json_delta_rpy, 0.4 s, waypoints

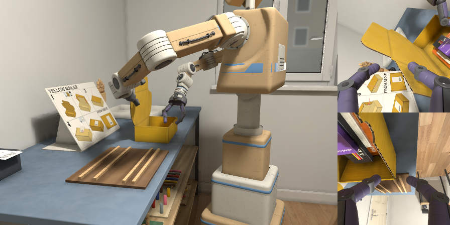R 330 126 97, -3 64 -77, -100 -5 0, 44, tips 0 -30 146, 0 30 147. L 468 237 228, 43 -88 -21, -55 -7 -83, 49, tips 0 33 146, 0 -32 147. Base. Camera -266 1194 362, 49 -85 -18, -87 -50 -1

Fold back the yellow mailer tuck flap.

{"right": {"position": {"x": -3.2, "y": -1.3, "z": -23.6}, "rotation": {"roll": -0.1, "pitch": 0.1, "yaw": 0.5}, "thumb": {"thumb_x": 0.0, "thumb_y": -0.2, "thumb_z": 0.0}, "index": {"index_x": 0.0, "index_y": 0.5, "index_z": -0.5}}, "left": {"position": {"x": 6.6, "y": -21.8, "z": 0.0}, "grip": 0.35, "thumb": {"thumb_x": 0.0, "thumb_y": -1.2, "thumb_z": 0.0}, "index": {"index_x": 0.0, "index_y": 1.4, "index_z": 0.0}}}
